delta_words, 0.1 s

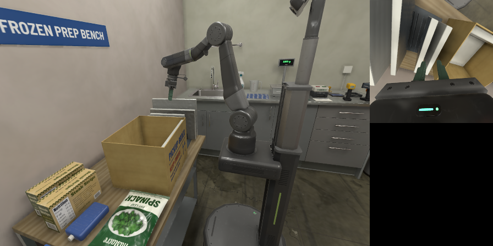R -115 278 1143, -19 98 -10, 21 -6 -98, 28. Base. Camera 650, -2 38 93, 100 5 0

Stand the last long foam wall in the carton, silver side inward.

R left 3 up 1 away 46 tipaway 1 cw 9 tipright 1 B500500500
